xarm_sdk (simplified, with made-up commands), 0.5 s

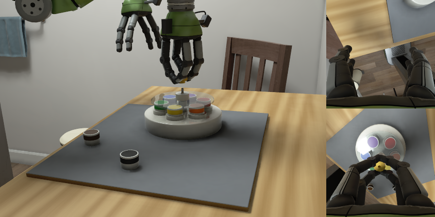R 541 79 128, 0 -1 -100, 87 -49 0, 0, tips 20 -5 145, 18 1 145, -18 2 144, -18 -5 145. L 346 301 167, 11 -12 -99, -28 -96 9, 126, tips 18 74 147, 18 -74 147, -18 -74 147, -18 74 147. Base. Camera 771 -701 311, -32 90 -30, 94 33 -3
right.set_servo_cartesian([540.6, 78.9, 128.2, 179.7, 0.3, 60.7])
right.set_gripper_position(0)
right.move_thumb(19.6, -4.7, 144.8)
right.move_index(18.4, 1.5, 145.1)
right.move_middle(-18.4, 1.7, 143.9)
right.move_ring(-18.4, -4.6, 145.1)
left.set_servo_cartesian([346.0, 301.4, 166.7, 174.9, -7.8, -15.5])
left.set_gripper_position(850)
left.move_thumb(18.4, 74.0, 146.6)
left.move_index(18.4, -74.1, 146.5)
left.move_middle(-18.4, -74.1, 146.5)
left.move_ring(-18.4, 74.1, 146.5)
base.move(0.0, 0.0, 0.0)

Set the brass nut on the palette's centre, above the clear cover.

right.set_servo_cartesian([542.3, 76.7, 119.9, 179.7, 0.3, 60.7])
right.move_thumb(18.6, 5.3, 139.8)
right.move_index(18.4, -14.0, 136.0)
right.move_middle(-18.4, -11.2, 136.5)
right.move_ring(-18.4, 10.9, 136.6)
left.set_servo_cartesian([346.1, 301.5, 166.6, 175.0, -7.8, -15.5])
base.move(0.0, -0.2, 0.0)
